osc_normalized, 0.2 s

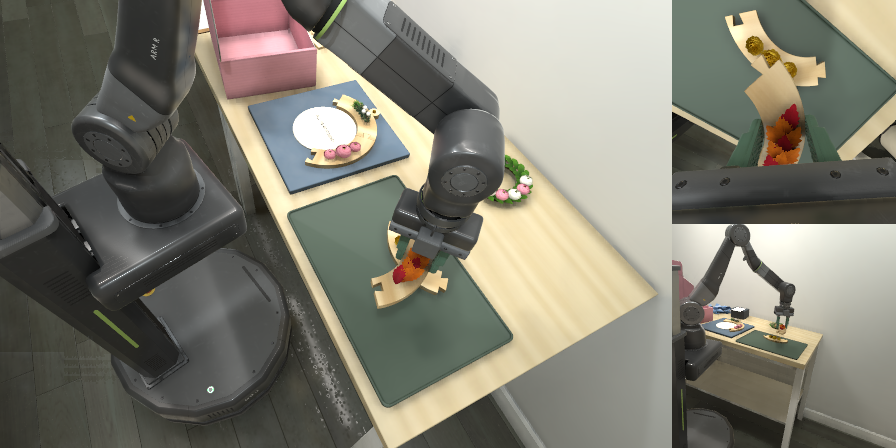R 298 -442 127, 0 0 -100, 44 -90 0, 44. Base. Camera -19 -568 665, 40 39 -83, 77 -64 6

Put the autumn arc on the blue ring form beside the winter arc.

[0.080, 0.240, 0.003, -0.007, -0.004, 0.414, 0.37, 0.000, 0.000, 0.000]
